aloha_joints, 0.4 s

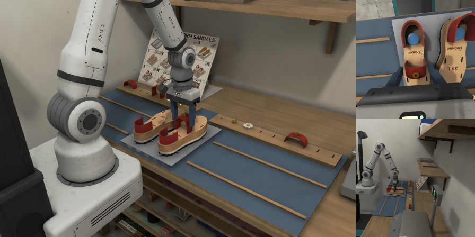R joints 6 19 133 0 27 -4, 432 -41 867, 0 0 -100, 5 100 0, 67. Torso joints 465. Base. Camera -320 -633 1390, 68 56 -48, 62 -78 -3
[0.110, 0.337, 2.321, 0.001, 0.480, -0.062, 0.61, 0.465, 0.000, 0.000, 0.000]

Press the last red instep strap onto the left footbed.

[0.078, 0.222, 2.264, 0.000, 0.654, -0.030, 0.61, 0.465, 0.000, 0.000, 0.000]
